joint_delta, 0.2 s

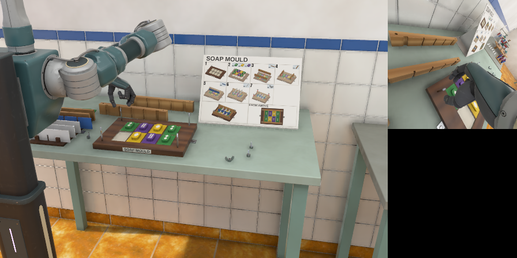R joints 103 24 -115 106 -107 97 -39, 520 -85 102, -1 0 -100, 51 -86 0, 43, tips 14 17 125, 24 76 125, 6 76 125, -10 40 66, -21 40 58. Torso joints 702. Base. Camera -892 -689 669, 89 19 -42, 20 -98 -1

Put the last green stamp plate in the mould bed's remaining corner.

R497448506465447433379501t500500500i500500500m500500500r500500500l500499501 B500500500
